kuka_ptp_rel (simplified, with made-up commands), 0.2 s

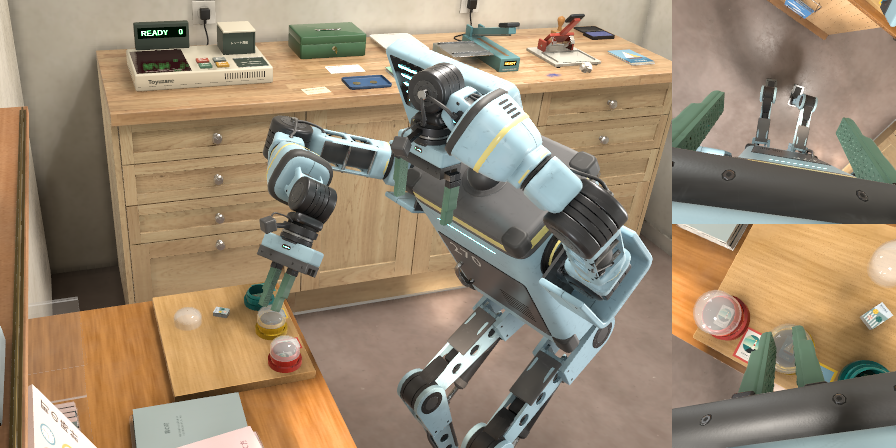R joints 143 28 -94 99 -104 69 56, 629 -59 83, 57 21 -80, 34 -94 0, 18. L joints 170 22 -83 82 131 -115 73, 420 97 308, 0 0 -100, 0 -100 0, 110. Torso joints 257. Camera 1266 950 934, -53 -69 -49, -81 59 5

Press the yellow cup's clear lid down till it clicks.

R: PTP_REL {A1 -0.45, A2 -0.06, A3 -0.22, A4 0.13, A5 -0.55, A6 -0.29, A7 0.32}
R: GRIP(18.0)
L: PTP_REL {A1 -0.04, A2 -0.01, A3 -0.02, A4 -0.08, A5 -0.04, A6 -0.02, A7 -0.07}
